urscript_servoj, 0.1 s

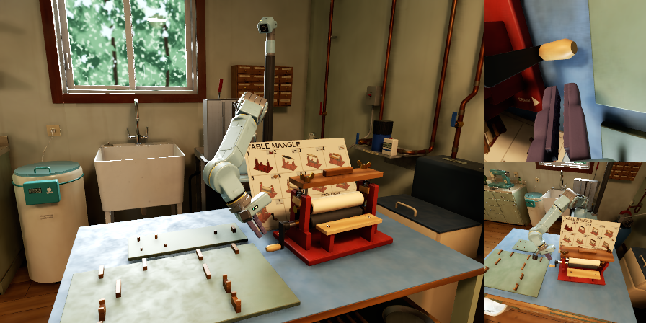R joints 13 63 -24 68 41 80 98, 701 -178 57, 27 50 -82, 7 -87 -50, 5. Torso joints 575. Base. Camera 1434 -496 454, -91 33 -23, 34 94 1
servoj([0.2264, 1.1027, -0.4245, 1.1927, 0.7194, 1.3878, 1.7024])
rq_move(236)
set_torso([0.575])
set_base([0.000, 0.000, 0.0000])

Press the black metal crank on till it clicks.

servoj([0.2553, 1.0757, -0.4360, 1.1484, 0.6550, 1.4642, 1.7119])
rq_move(113)
